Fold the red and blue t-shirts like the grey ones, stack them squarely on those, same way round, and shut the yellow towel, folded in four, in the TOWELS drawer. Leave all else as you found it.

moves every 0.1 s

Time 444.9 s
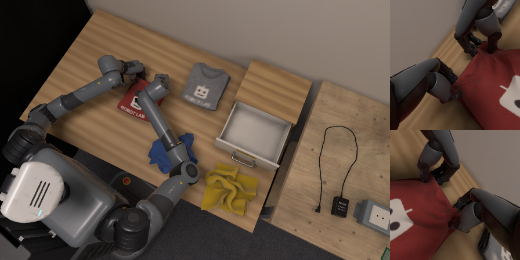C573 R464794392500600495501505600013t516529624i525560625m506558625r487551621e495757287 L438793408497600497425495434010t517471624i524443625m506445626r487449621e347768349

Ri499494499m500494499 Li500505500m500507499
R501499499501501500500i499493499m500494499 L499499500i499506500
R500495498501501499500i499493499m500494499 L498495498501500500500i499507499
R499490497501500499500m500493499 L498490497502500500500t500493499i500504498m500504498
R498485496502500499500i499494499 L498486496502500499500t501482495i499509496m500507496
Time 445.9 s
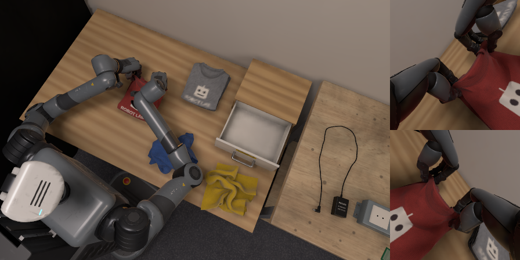C573 R463782390503600501502499600005t515531624i524551625m506552626r487548621e498757285 L437782405499600503425501434003t517469624i524449625m506450626r487452621e344767349

R498489497501500499500 L498488497
R499493498 L499493498501500500500
Rt505533487
Lt504469488
Ri499483492m500488494
hold
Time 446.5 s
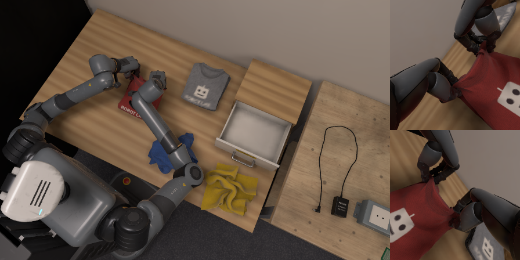C573 R463779389504600502502498600004t515531624i524552625m506553626r487548621e499756285 L436778404499600505425503434002t517468624i524449625m506450626r487452621e343766349

Li498519492
R499497498501500500500 L499497498t504469487
R497490493503500499500 L497490494503500498500
R496484489505500498500 L495484490505500497500t504467487
R495481488505500497500e508499493 L495481488505500498500
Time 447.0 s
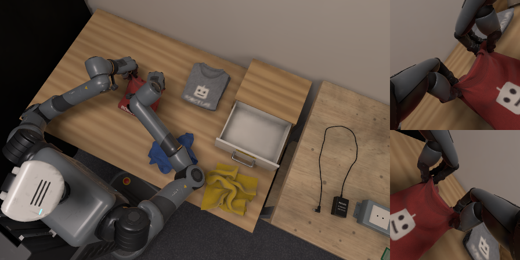C573 R462774386506600508502492600004t515531624i524552625m506553626r487548621e500757283 L435774402502600510425508435002t517469624i524450625m506450626r487452621e341766348

R496480489505500497500 L495480489505500498500
R496480490506500497500 L496479490506500497500
R496479490506500497500 L496479490507500497500
R497477490507500497500 L497477491507500497500
R499476492507500496500 L498475492507500497500
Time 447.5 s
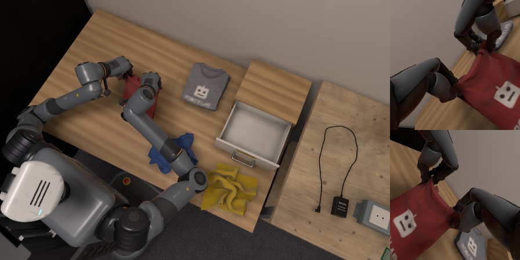C573 R460762381511597520501480598004t515532624i524552625m506553626r487548621e503757280 L433761397508597522426520436002t517468624i524450625m506450626r487452621e338766346

R501475494507500496500 L500475494508500496500
R504473496508500496500i498482492 L504474496508500496500
R510470496508500496500 L511471496507500497500
R517468495507500497500 L518469496507500497500
R525470495508500497500t505532487i498481492 L524470495508500496500
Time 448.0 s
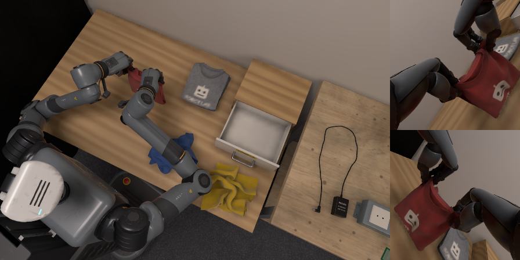C573 R464748379518593533499467594004t515532624i524553625m506553626r487548621e507754278 L437747395514593534427533440002t517468624i524450625m506449626r487452621e341764351

R529476495507500497500e517493484 L529475494508500496500i498519491
R531484494506500497500 L530484494506500497500
R532490494504499498500i498480491m500486493 L531491494504499498500
R534495494503499499500 L533494494503499499500
R536496495502499499500 L535496493502499499500
